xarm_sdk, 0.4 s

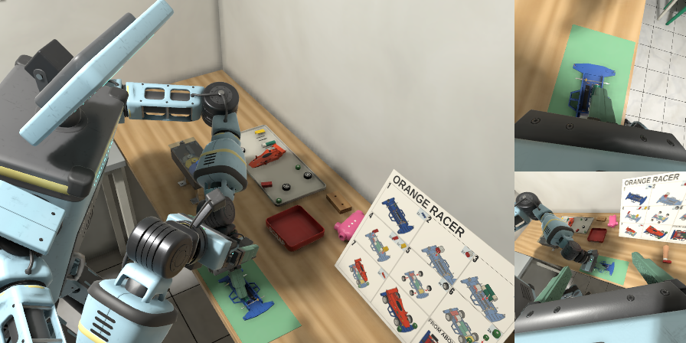R 433 -228 373, 35 71 -61, 85 -51 -10, 110. L 445 -82 32, 27 -44 -86, -85 -52 -1, 0. Base. Camera 517 -883 1039, -3 78 -62, 100 2 -2
right.set_servo_cartesian([432.8, -227.7, 372.6, -170.9, -51.8, 51.9])
right.set_gripper_position(850)
left.set_servo_cartesian([445.0, -81.9, 32.1, -179.6, -31.0, -58.8])
left.set_gripper_position(0)
base.move(0.0, 0.0, 0.0)

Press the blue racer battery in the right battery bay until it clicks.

right.set_servo_cartesian([434.6, -228.1, 372.9, -170.9, -51.8, 51.8])
left.set_servo_cartesian([447.6, -76.6, 71.1, -180.7, -29.2, -58.6])
left.set_gripper_position(147)
base.move(0.0, 0.1, 0.0)
